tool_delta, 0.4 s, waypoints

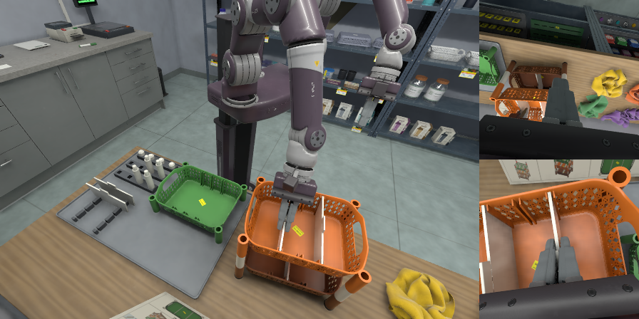R 132 471 278, -14 87 -48, -96 0 28, 8. L 393 342 558, -17 93 -32, 89 0 -45, 0. Base. Camera 680, 3 68 73, 100 -5 0

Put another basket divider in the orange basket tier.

R500499501499500500510 L500500500500500500500 B500500500
